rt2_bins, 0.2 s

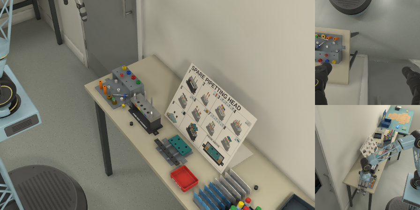R 561 289 374, 0 0 -100, -6 100 0, 149, tips 0 -88 176, 30 123 158, 0 85 179, -30 123 158. Base. Camera -86 -1351 1509, 39 57 -72, 82 -57 0

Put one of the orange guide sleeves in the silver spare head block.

0 128 108 128 128 128 149 36 128 133 128 128 128 128 128 122 128 128 128 128 128 128 128
